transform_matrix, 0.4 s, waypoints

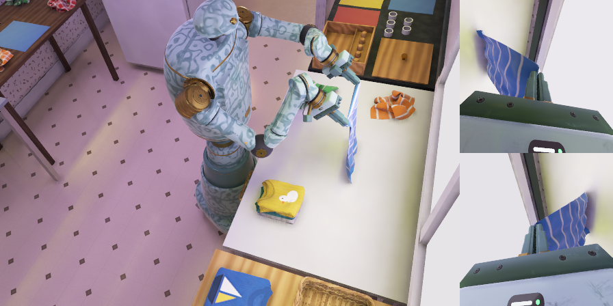R 566 -116 1183, 76 -1 -65, -65 1 -76, 3. L 565 103 1184, 77 -1 -64, 64 0 77, 2. Base. Camera 642 -1105 2279, -30 54 -79, 93 35 -11
right matrix: -0.012 -0.650 0.760 0.566 -1.000 0.010 -0.007 -0.116 -0.003 -0.760 -0.650 1.183; gripper: 0.003
left matrix: 0.007 0.642 0.766 0.565 1.000 0.000 -0.009 0.103 -0.006 0.766 -0.642 1.184; gripper: 0.002
base: 0.000 0.000 0.000

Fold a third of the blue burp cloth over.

right matrix: -0.013 -0.706 0.708 0.505 -1.000 0.012 -0.006 -0.115 -0.004 -0.708 -0.707 1.156; gripper: 0.005
left matrix: 0.008 0.709 0.705 0.503 1.000 -0.003 -0.008 0.104 -0.004 0.705 -0.709 1.153; gripper: 0.004
